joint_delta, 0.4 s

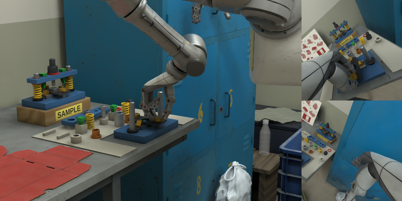R joints -30 74 69 131 -89 103 -141, 288 -456 312, -11 12 -99, 94 -31 -14, 104, tips 9 -10 133, 25 112 135, 7 113 135, -11 113 131. L joints 103 13 -120 135 35 -79 149, 396 -85 53, 0 0 -100, -98 20 0, 19, tips 15 -32 134, 26 -66 135, 7 -67 136, -11 -44 71. Torso joints 706. Camera 89 1317 466, 22 -94 -25, -97 -23 -1

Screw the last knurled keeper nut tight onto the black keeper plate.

R500501500501500500502500 L501528469502412563425482t502473492i499513496m500513495r500500495
